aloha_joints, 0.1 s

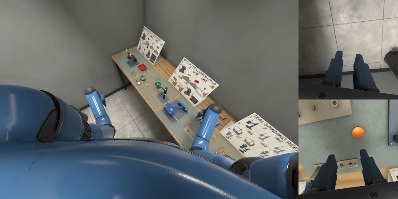R joints 20 3 95 0 -98 22, 433 -349 117, 0 -1 -100, 68 74 -1, 44. L joints 43 9 91 0 -99 -13, 381 496 132, 0 0 -100, -50 86 0, 23. Torso joints 830. Base. Camera 94 14 936, 47 10 -88, 21 -98 0
[0.751, 0.152, 1.586, 0.001, -1.734, -0.224, 0.25, 0.356, 0.057, 1.656, -0.007, -1.715, 0.387, 0.47, 0.830, 0.000, 0.000, 0.000]

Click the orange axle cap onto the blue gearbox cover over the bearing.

[0.751, 0.152, 1.585, 0.002, -1.734, -0.224, 0.25, 0.290, 0.045, 1.558, -0.002, -1.602, 0.454, 0.47, 0.830, 0.000, 0.000, 0.000]
